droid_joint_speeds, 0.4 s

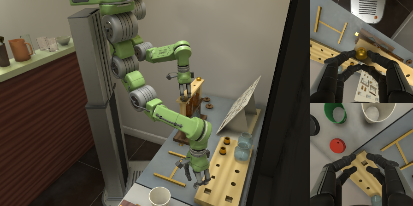R joints 46 -3 36 63 141 117 -24, 369 -502 132, 0 0 -100, -48 88 0, 24, tips 19 -20 146, 18 20 147, -18 20 146, -18 -20 147. L joints -46 -31 83 58 126 135 86, 356 -64 276, 7 1 -100, -4 100 0, 22, tips 19 19 147, 18 -20 146, -18 -6 142, -18 6 142. Torso joints 828. Base. Camera 277 -1140 878, -7 86 -51, 100 5 -6

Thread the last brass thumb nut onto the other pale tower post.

[0.00, -0.01, 0.02, 0.01, -0.02, 0.03, -0.02, 0.81, 0.000, 0.000, 0.000, 0.000, 0.000, 0.000, 0.000, 0.000, 0.000, 0.000, 0.000, 0.000, 0.00, -0.01, 0.07, -0.07, 0.19, -0.08, -2.03, 0.94, 0.000, 0.000, 0.000, 0.000, 0.000, 0.000, 0.000, 0.000, 0.000, 0.000, 0.000, 0.000, -0.008, 0.000, 0.000, 0.000]
